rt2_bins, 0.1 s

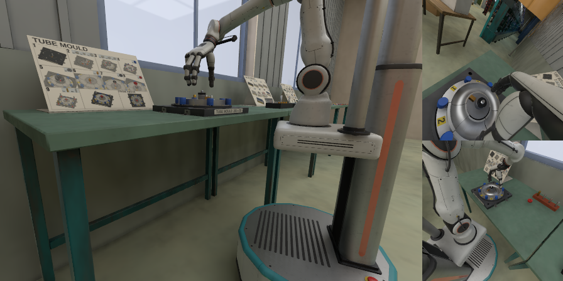R 528 46 954, 0 0 -100, 26 97 0, 125, tips 22 -8 176, 34 137 178, 9 141 178, -14 57 93, -31 55 84. Base. Camera 161 920 888, 33 -92 -21, -94 -34 3

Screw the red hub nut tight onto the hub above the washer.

0 134 108 129 128 128 128 59 128 131 128 128 124 128 128 124 128 128 128 128 128 128 128 128 128 128
